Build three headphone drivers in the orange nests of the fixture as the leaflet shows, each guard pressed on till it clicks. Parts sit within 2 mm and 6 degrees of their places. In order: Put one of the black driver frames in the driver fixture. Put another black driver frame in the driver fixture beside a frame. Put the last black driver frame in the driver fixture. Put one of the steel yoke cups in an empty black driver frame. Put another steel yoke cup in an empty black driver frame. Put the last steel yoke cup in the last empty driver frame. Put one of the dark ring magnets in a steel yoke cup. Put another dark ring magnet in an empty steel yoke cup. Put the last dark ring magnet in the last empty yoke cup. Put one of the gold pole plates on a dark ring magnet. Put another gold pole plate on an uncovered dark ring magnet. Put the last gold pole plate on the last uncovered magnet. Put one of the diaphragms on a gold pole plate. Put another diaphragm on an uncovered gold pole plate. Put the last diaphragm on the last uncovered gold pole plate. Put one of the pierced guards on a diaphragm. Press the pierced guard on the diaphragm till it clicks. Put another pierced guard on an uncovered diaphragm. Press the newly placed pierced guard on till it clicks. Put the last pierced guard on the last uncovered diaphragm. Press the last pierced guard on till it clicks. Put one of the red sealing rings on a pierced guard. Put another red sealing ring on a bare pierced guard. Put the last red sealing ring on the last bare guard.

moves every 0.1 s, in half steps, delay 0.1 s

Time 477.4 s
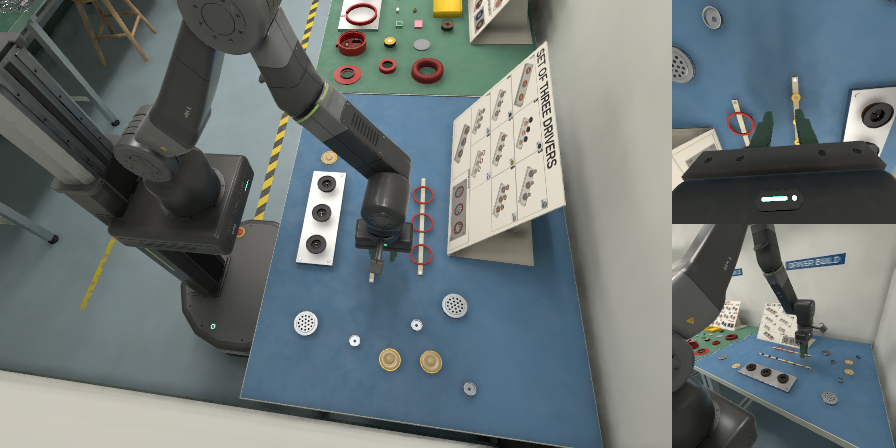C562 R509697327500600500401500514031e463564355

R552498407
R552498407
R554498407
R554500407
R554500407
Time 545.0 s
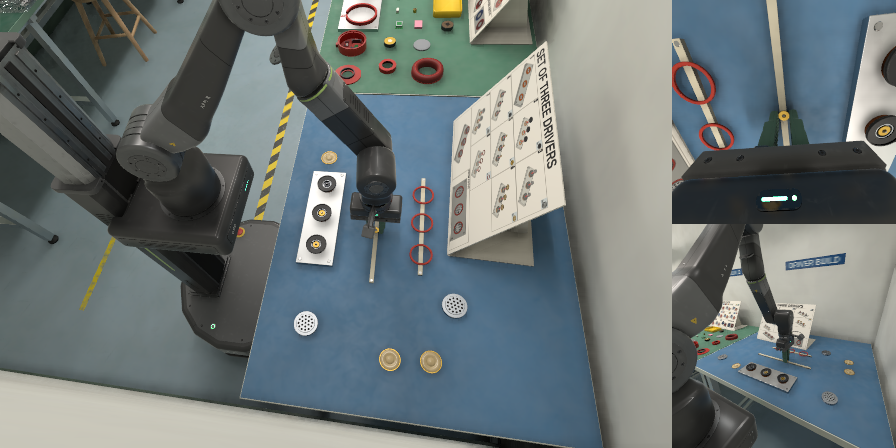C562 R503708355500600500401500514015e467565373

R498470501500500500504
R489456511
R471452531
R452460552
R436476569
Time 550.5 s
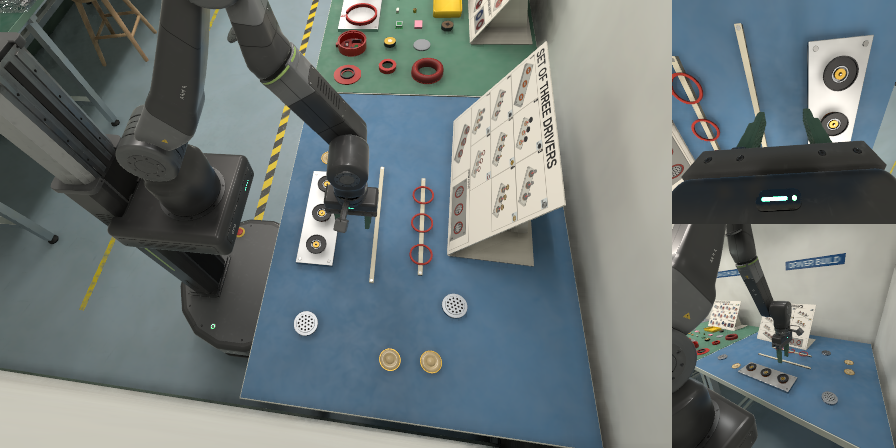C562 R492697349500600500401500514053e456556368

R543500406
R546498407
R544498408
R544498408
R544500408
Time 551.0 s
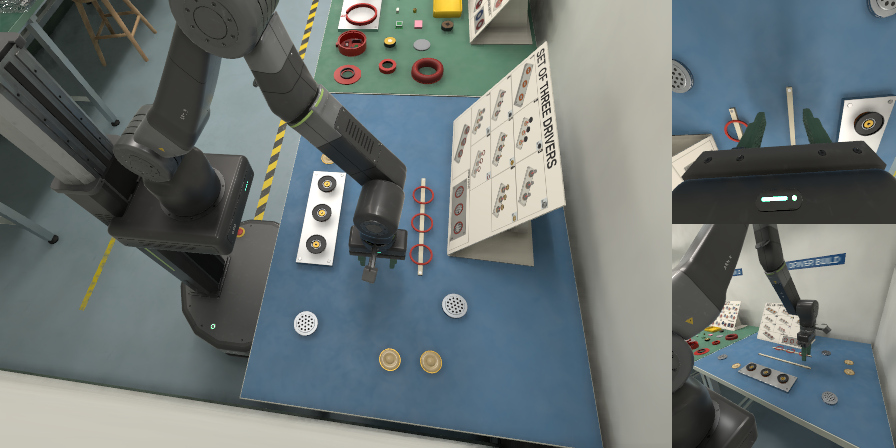C562 R505697323500600500401500514053e461563353

R546500407
R544498408
R544498408
R544500410
R544502410
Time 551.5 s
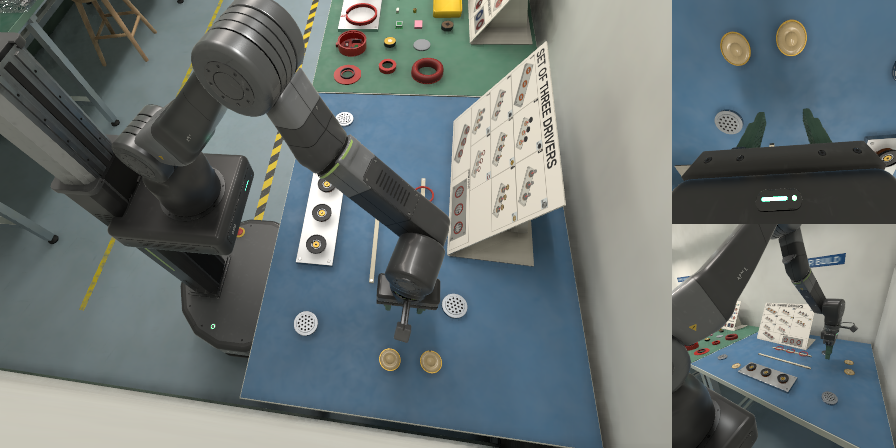C562 R517697298500600500401500514053e467575339

R541508414
R538514424
R527522447
R515528469
R504524491
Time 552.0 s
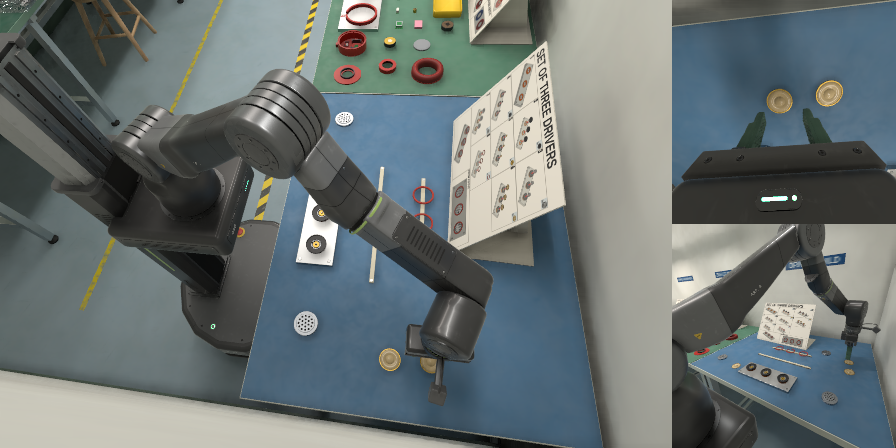C562 R527701278499600500401499514053e472589329

R500514500
R499506502
hold
hold
hold
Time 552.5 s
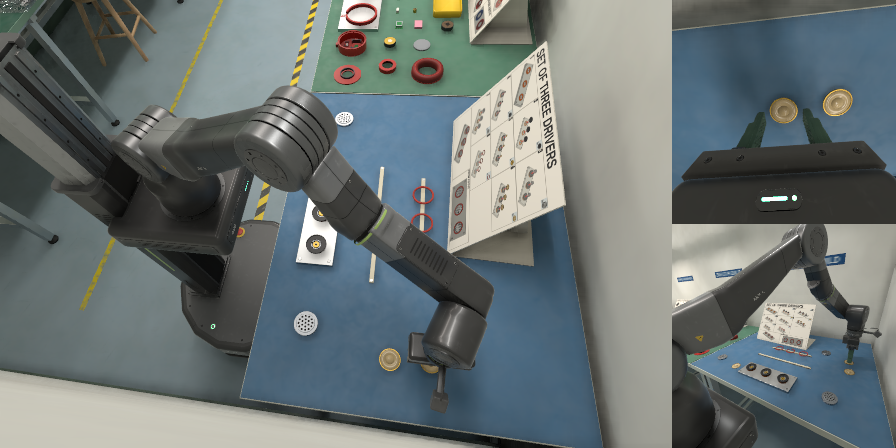C562 R527705278500600500401500514053e473590328

hold
hold
hold
R499496504
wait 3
R499510502
R499520502
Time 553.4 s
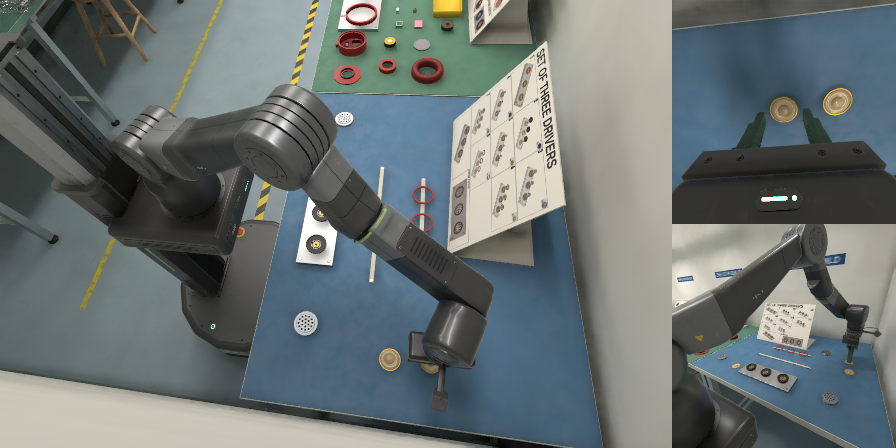C562 R527705278500600500401500514053e473590328

R499516502
R498508501
R498506501
R499508502
hold
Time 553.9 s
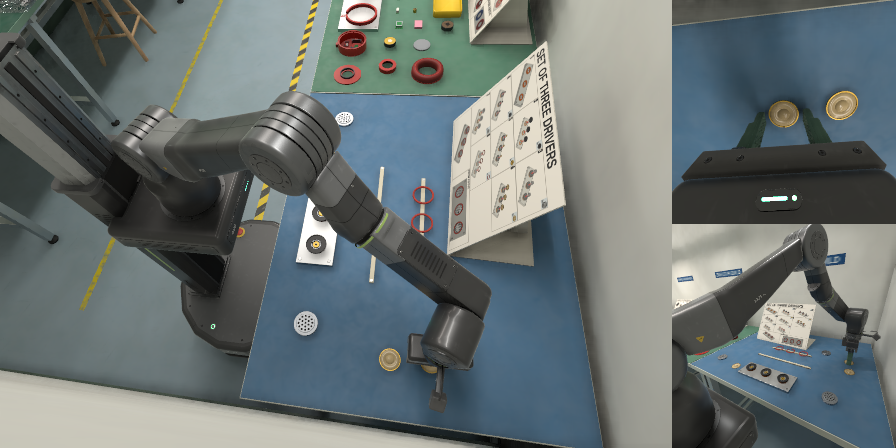C562 R527709278500600500401500514053e474593328

R499500502
hold
hold
R499498502500500500497
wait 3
R498498501500500500497
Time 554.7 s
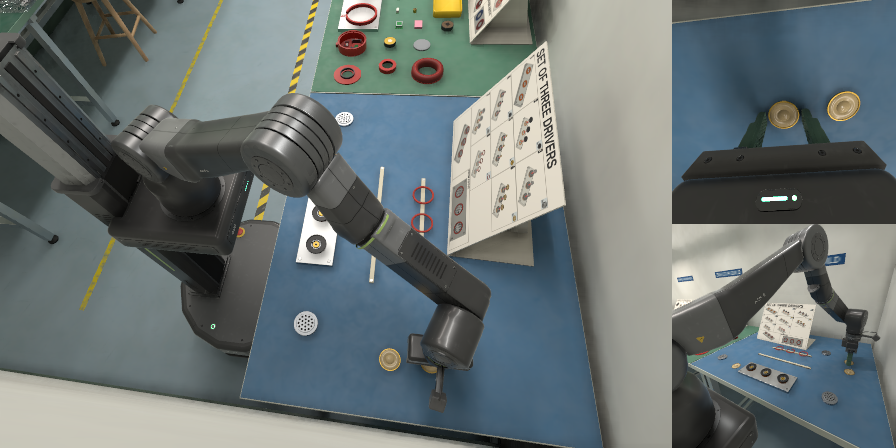C562 R527709278500600500401500514050e474593328

hold
R499498502499500498497
R499498502
R499498502500500500497
hold
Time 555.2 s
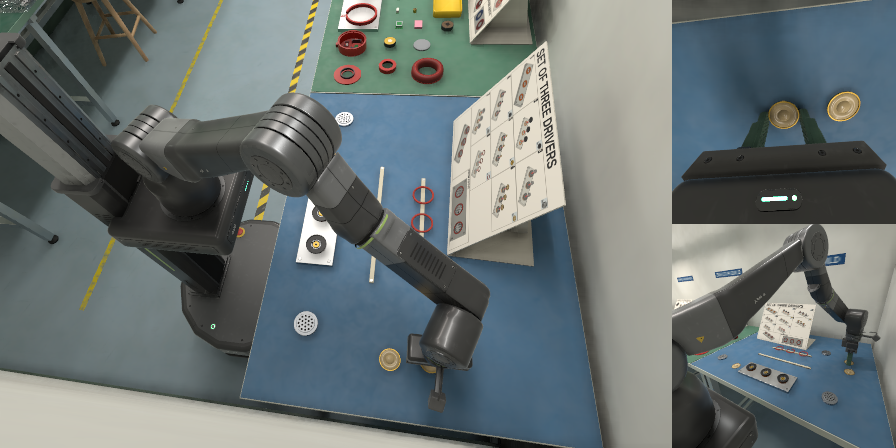C562 R527709278500600500401500514043e474593328

R498498501500500500497
hold
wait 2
R499478502500500500494
R496458507
R481446522
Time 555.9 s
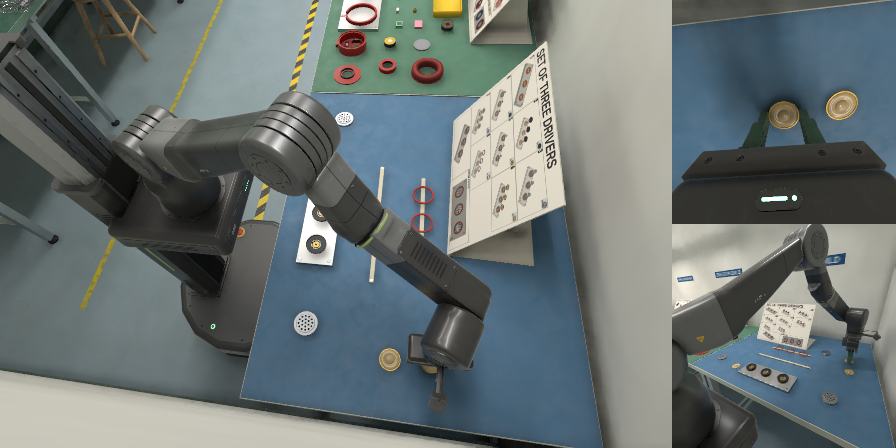C562 R527705278500600500401500514043e473590329

R465448540
R448460560
R435478573
R428490579
R427496582
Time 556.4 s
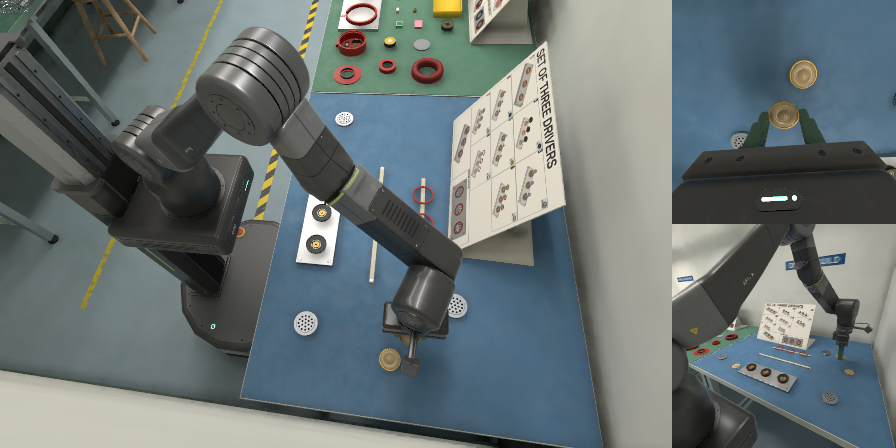C562 R513697294500600500401500514043e464572338

R427498582
R427498582
R427498582
R429498581
R429498581
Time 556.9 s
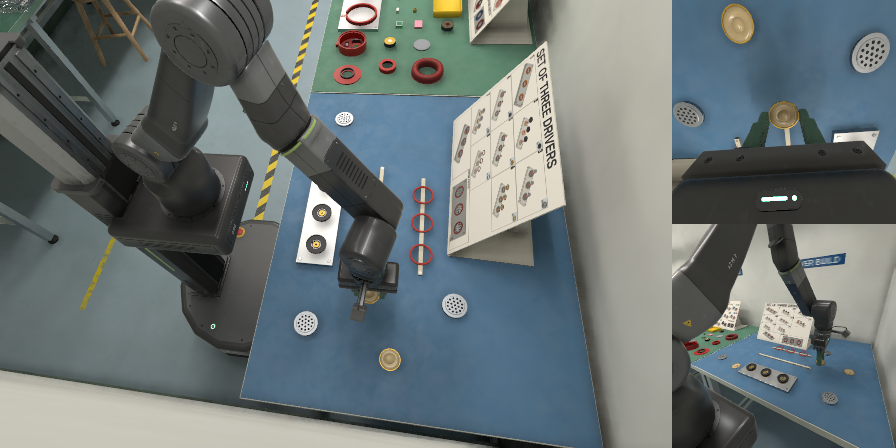C562 R493697316500600500401500514043e456560349

R426498580
R426500580
R428500579
R429500577
R434502571
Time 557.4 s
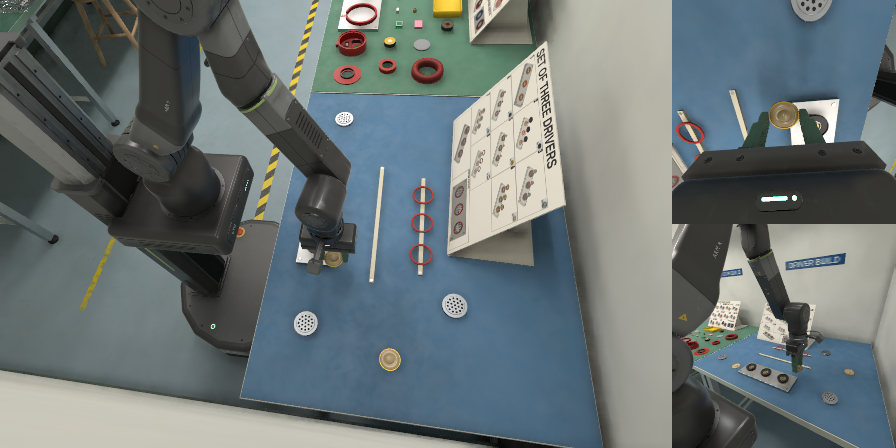C562 R474697337500600500401500514043e449552361

R449508557
R467512538
R482514519
R493514506
hold
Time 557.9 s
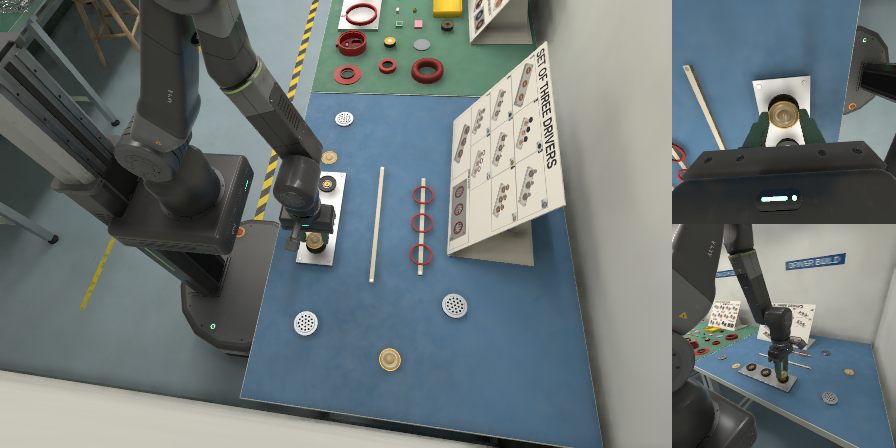C562 R466700346500600500401500514043e451552365

hold
hold
R498500501
hold
R498502499
R499508498
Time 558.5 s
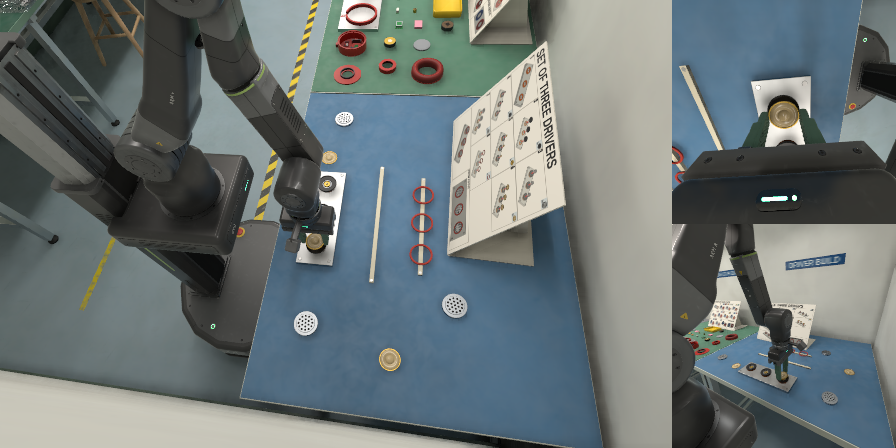C562 R466701346500600500401500514043e451553365

R499512498
R498510501
R498506501
hold
hold
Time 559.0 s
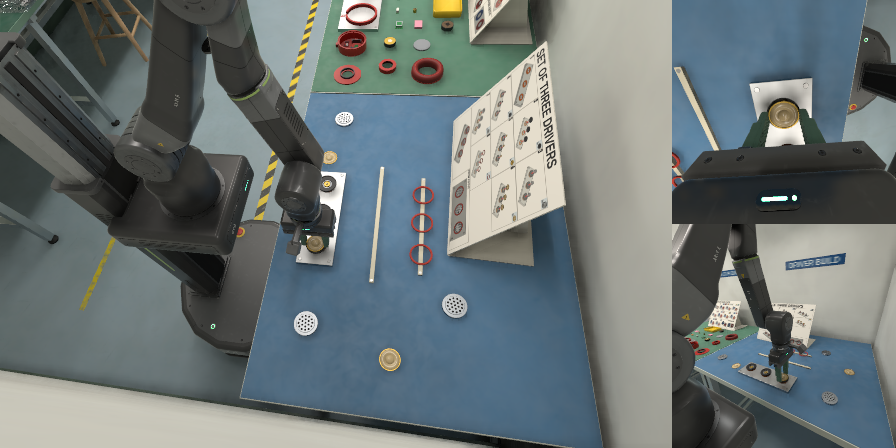C562 R466703346500600500401500514043e454555364

hold
hold
R498500501
hold
R498500499
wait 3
R501498502
hold
R499498502
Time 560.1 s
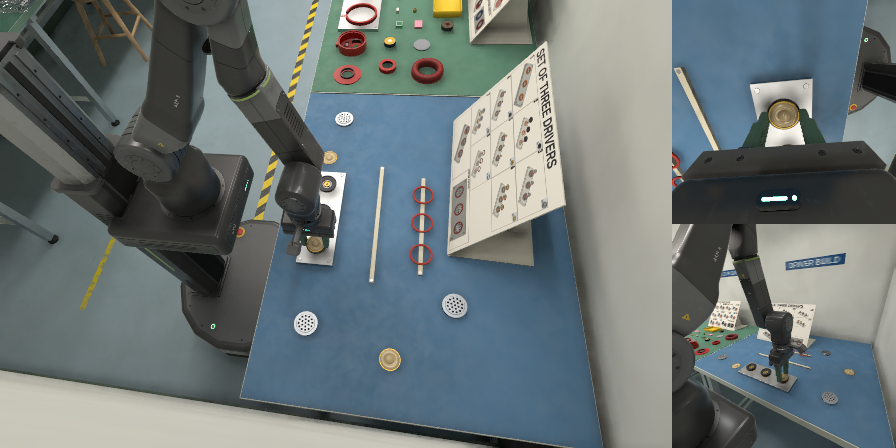C562 R466703346500600500401500514043e454555364

R499500502
hold
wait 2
R498498499
hold
hold
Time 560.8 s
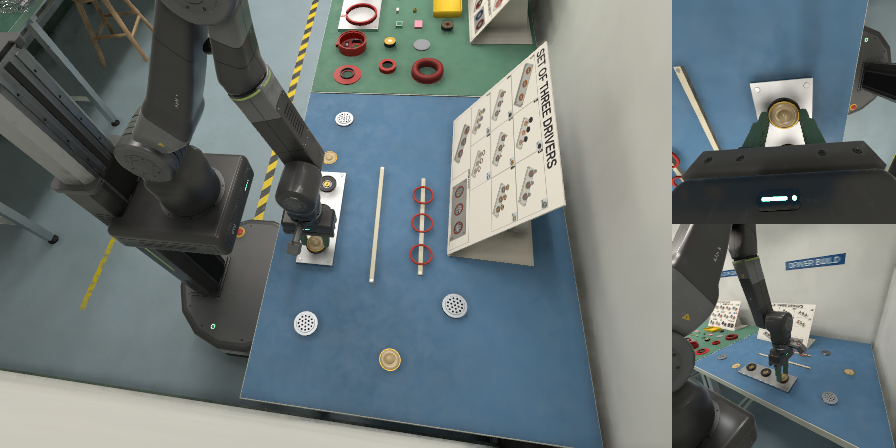C562 R466703346500600500401500514043e454555364

R498500501
hold
hold
hold
R498500501500500500510
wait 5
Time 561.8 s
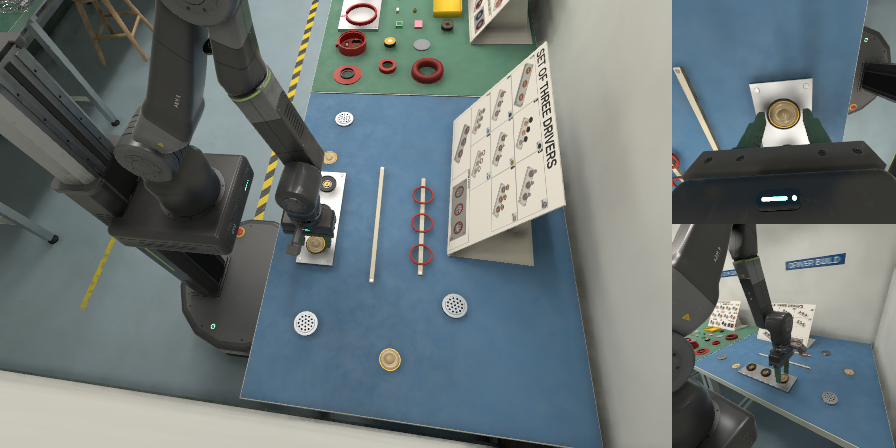C562 R466703346500600500401500514053e454555364

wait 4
R499482498
R504468491
R516468469
R533478444
R546488424
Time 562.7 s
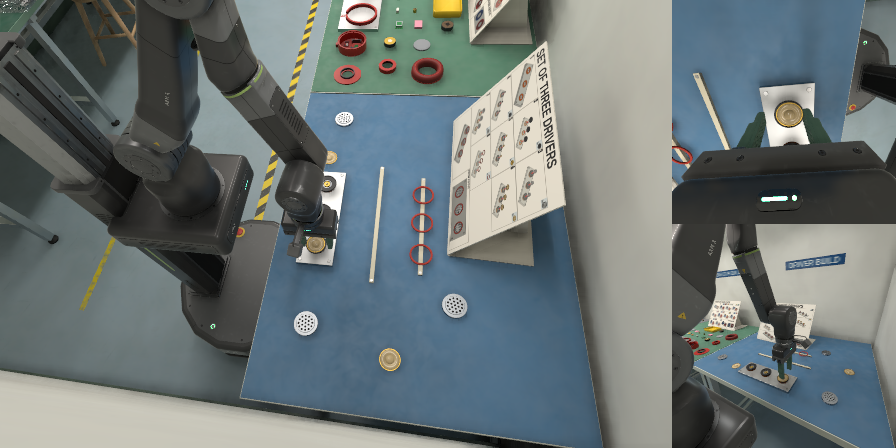C562 R470698339500600500401500514053e449552361

R552496416
R551498412
R551498412
R551498412
R553500413
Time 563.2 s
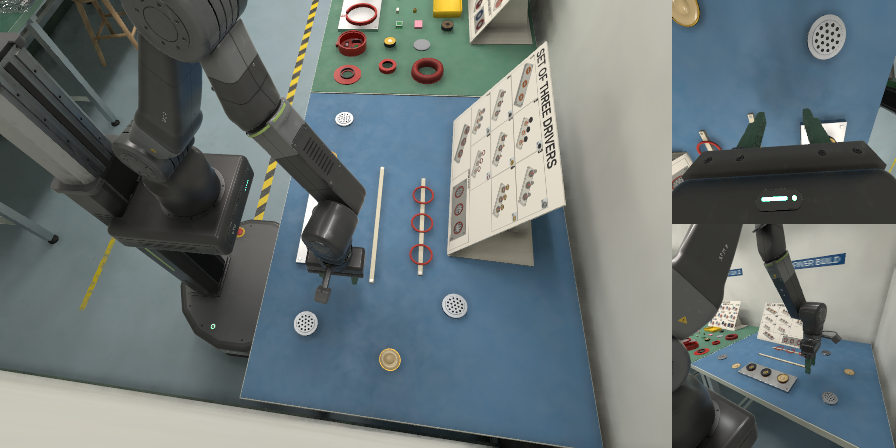C562 R484697315500600501401500514053e453558348

R553500413
R551498414
R551498412
R550500414
R549508419
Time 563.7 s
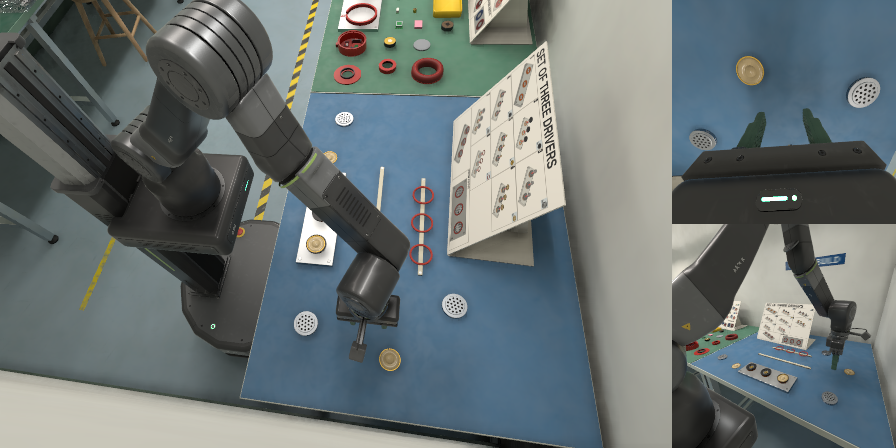C562 R499697291500600501401500514053e458568335

R542516427
R530524449
R516528473
R506522492
R500514500
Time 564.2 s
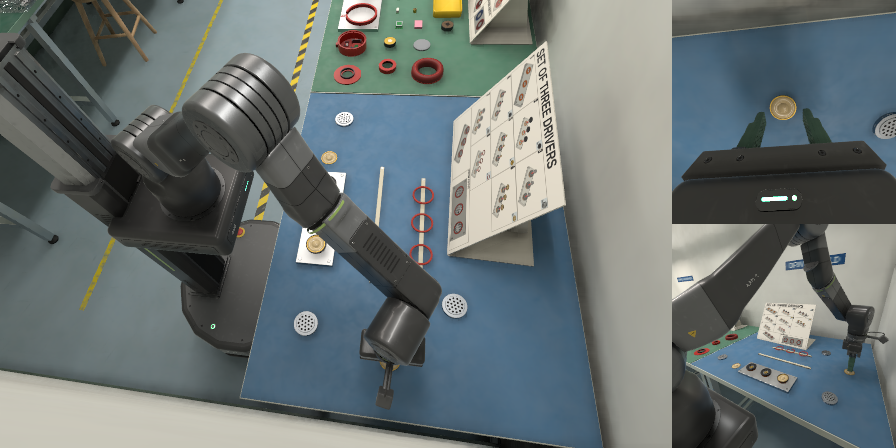C562 R506704279500600501401500514053e463578327

R499506502
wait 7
R499498502
hold
hold
R499508502
R499518502
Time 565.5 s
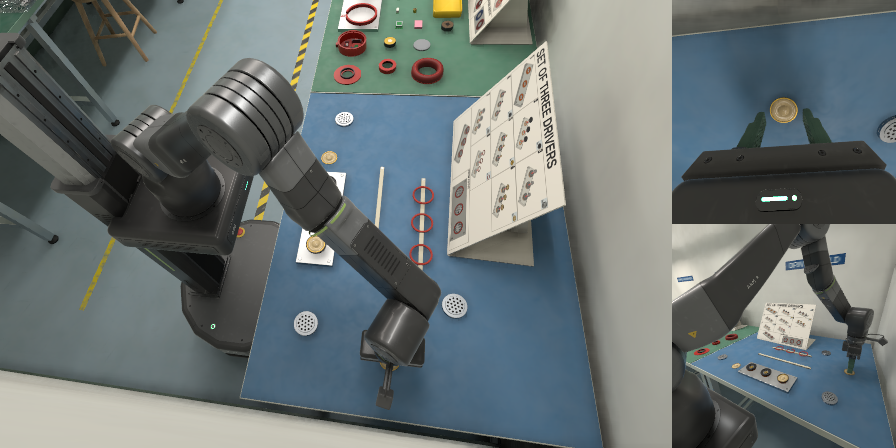C562 R506705279500600500401500514053e464579327

R499518502
R499510502
R499508502
R499508502
hold
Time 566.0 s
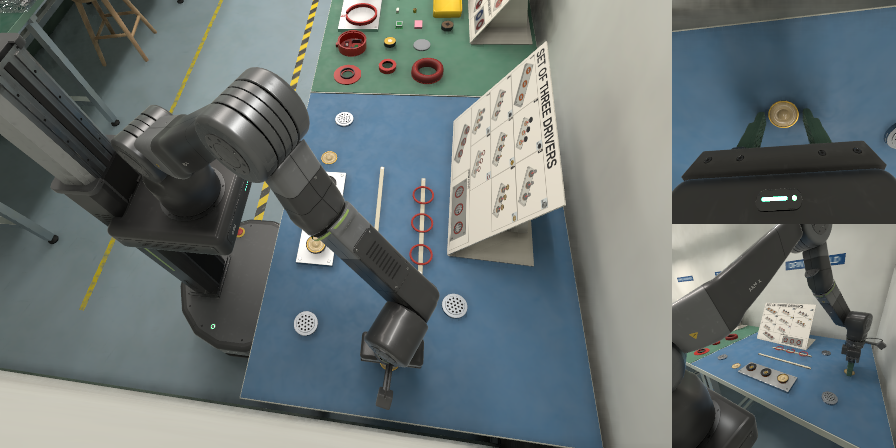C562 R506709279500600500401500514053e465581326

hold
hold
R499498502500500500497
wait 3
R500498500499500498497
hold
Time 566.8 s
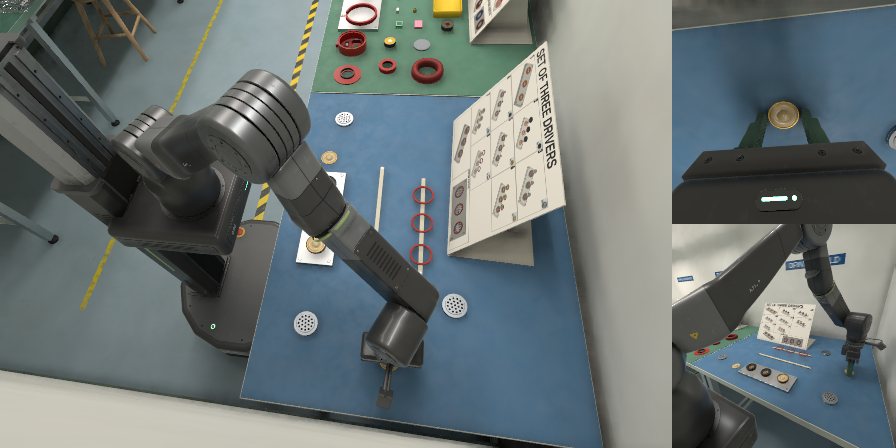C562 R506709279500600500401500514047e465582326

R499498502498500501497
hold
R499498502500500500497
hold
hold
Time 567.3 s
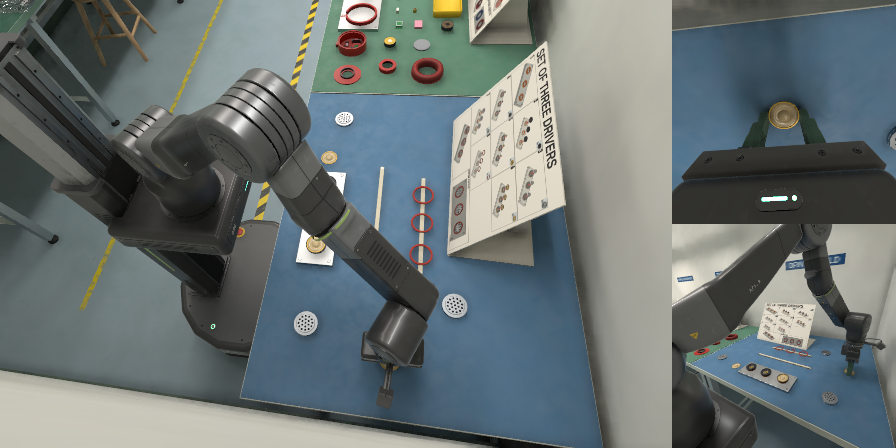C562 R506709279500600500401500514043e465582326

hold
R499498502500500500497
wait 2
R499478502500500500494
R496456507
R487444528
R477448554
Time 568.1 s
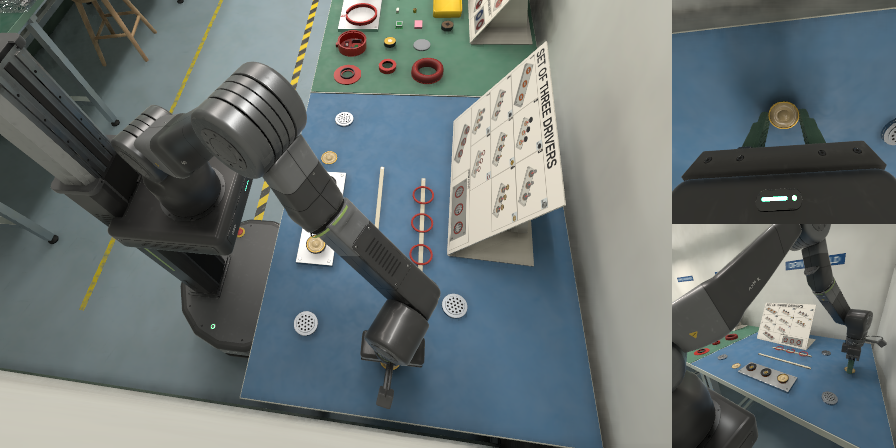C562 R506704280500600500401500514043e462576329

R467462579
R459480596
R455492603
R455496603
R457498603
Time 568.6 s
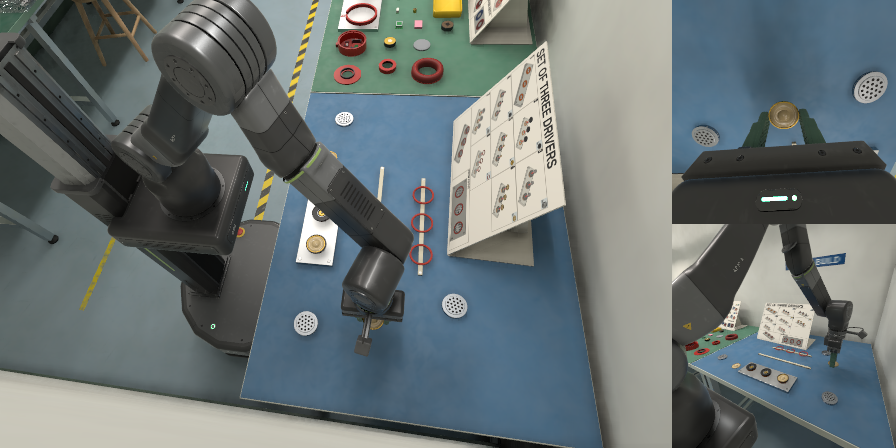C562 R496697303500600500401500514043e457562344

R457498603
R455498603
R455500603
R455500603
R457498603
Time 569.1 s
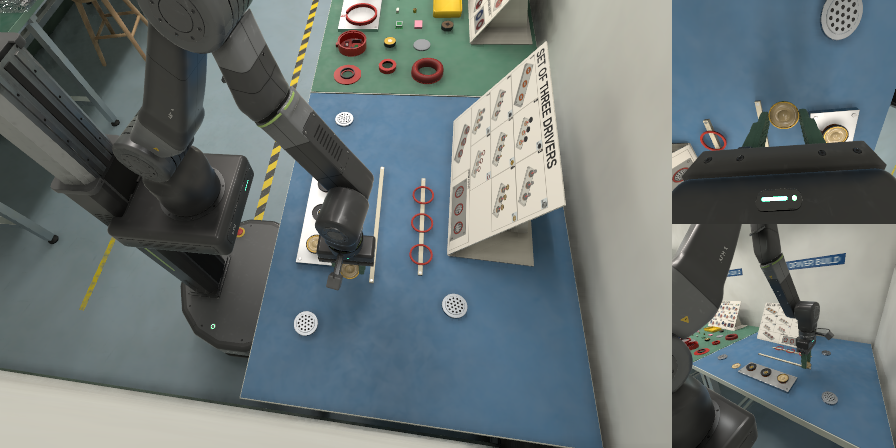C562 R485697331500600500401500514043e453555359

R457498603
R455500603
R457500601
R459502594
R468508573
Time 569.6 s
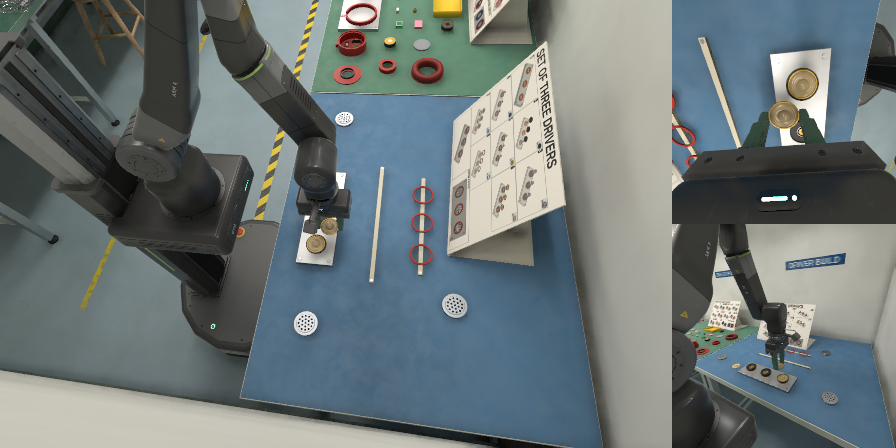C562 R473697358500600499401500514043e449550377

R478512549
R490514525
R496514509
hold
hold
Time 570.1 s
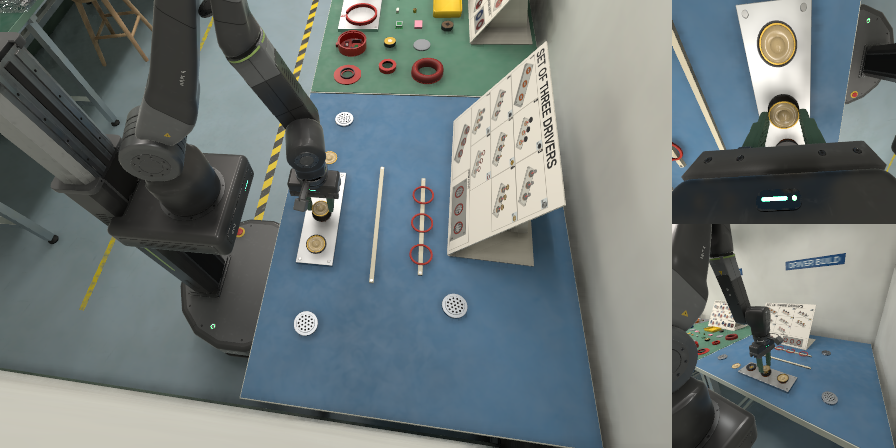C562 R469700368500600500401500514043e451552382

R499500498
hold
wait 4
R498500499
hold
hold
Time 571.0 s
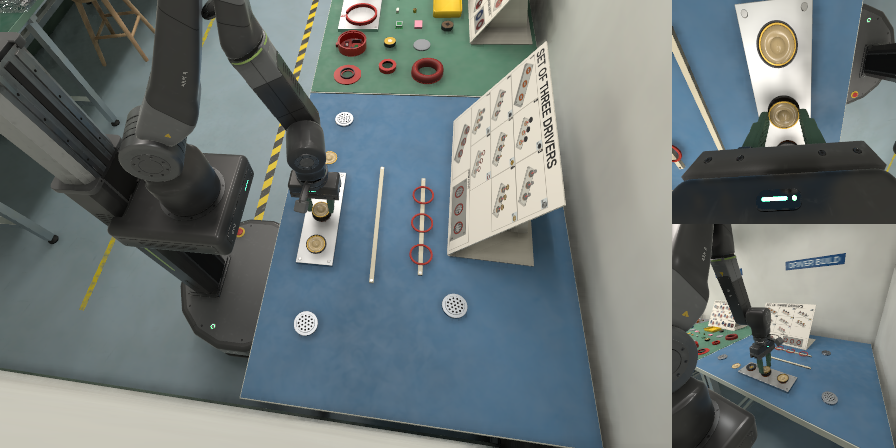C562 R469701367500600500401500514043e452552382

hold
R499506498
R499510498
R499512498
R498508501
R498504501
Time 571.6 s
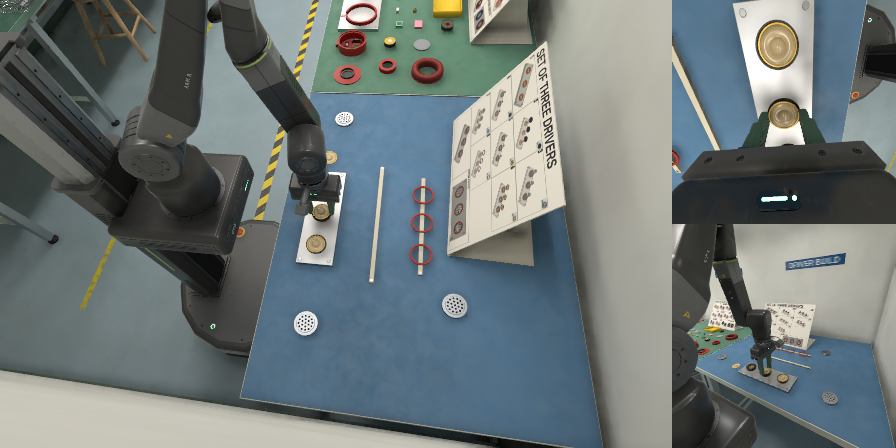C562 R469703367500600500401500514043e454554382

hold
hold
R498500501500500500510
hold
hold
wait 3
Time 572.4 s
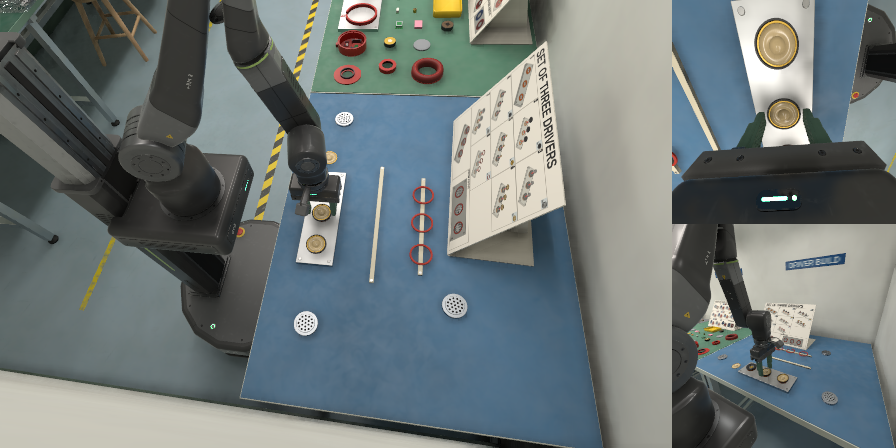C562 R469703367500600500401500514053e455555382

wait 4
R499482502
R499466511
R502468539
R505480571
R507488595
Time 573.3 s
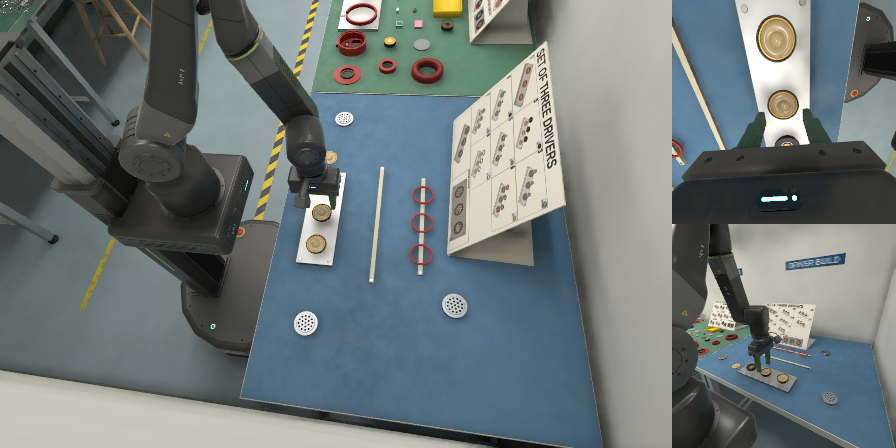C562 R470698373500600500401500514053e447550388

R507494604
R508498608
R508502608
R507508604
R506516594
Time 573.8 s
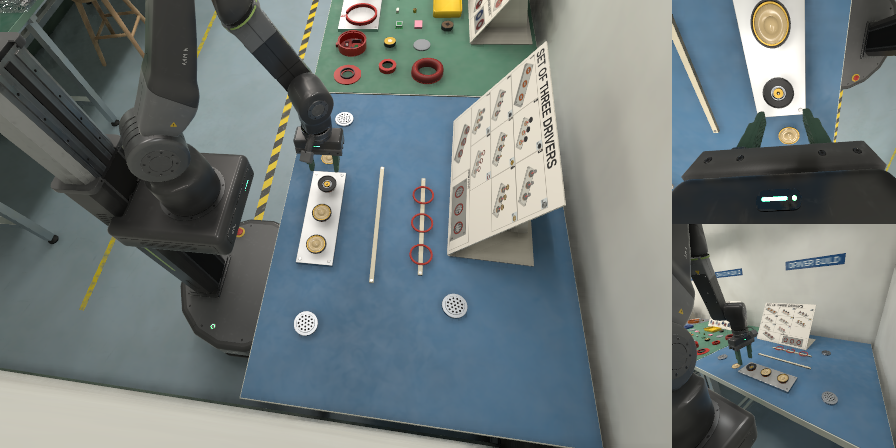C562 R472697401500600499401500514053e442551406

R505524567
R504530538
R502526514
R499518502
R499508498
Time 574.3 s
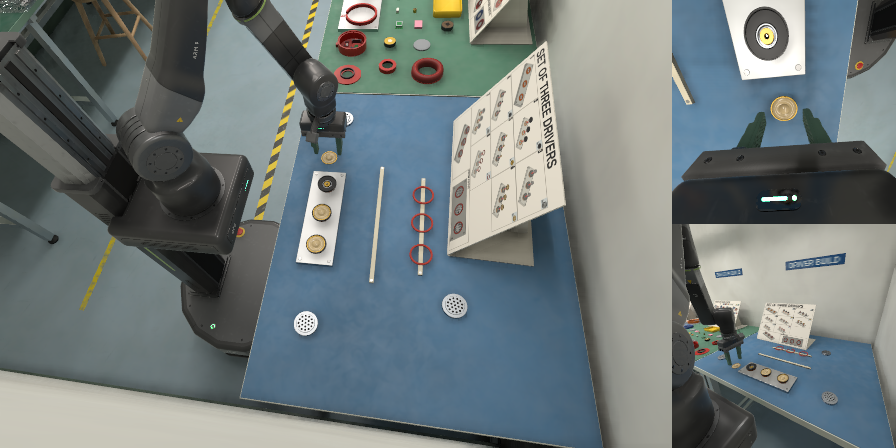C562 R473704414500600500401500514053e446557415

R499502498
hold
hold
hold
R498510499
R498520499
